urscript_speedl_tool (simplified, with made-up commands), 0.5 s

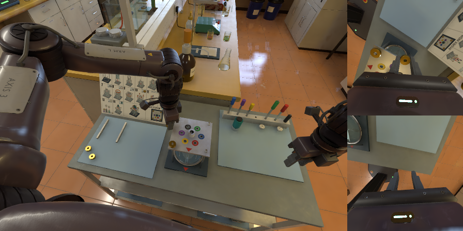R 377 478 200, 0 100 0, 100 0 7, 34. L -19 541 392, -1 100 0, -24 0 97, 27. Base. Camera 751, 0 78 63, 100 0 0

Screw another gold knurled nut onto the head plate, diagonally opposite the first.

right: speedl(in_tool([-0.001, 0.002, 0.000, 0.00, 0.00, 0.00]), a=5)
right: rq_move(175)
left: speedl(in_tool([-0.213, -0.038, -0.085, 0.00, -0.01, -1.32]), a=5)
left: rq_move(253)
set_base([0.000, 0.000, 0.000])
